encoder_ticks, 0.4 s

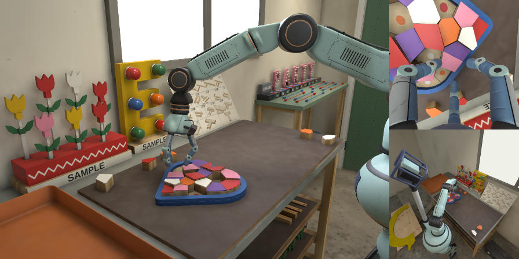R joints -32 54 60 9 57 -13, 544 398 94, -3 20 -98, 77 63 11, 52, tips 0 -34 147, 30 17 147, -30 17 147. Torso joints 308. Base. Camera -68 1036 481, 61 -73 -31, -77 -64 -2
1685,2661,2728,2156,2699,1899,52,0,-34,147,30,17,147,-30,17,147,308,0,0,2048

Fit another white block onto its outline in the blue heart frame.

1612,2570,2861,2006,2615,2272,56,0,-36,147,31,18,147,-31,18,147,308,0,0,2048
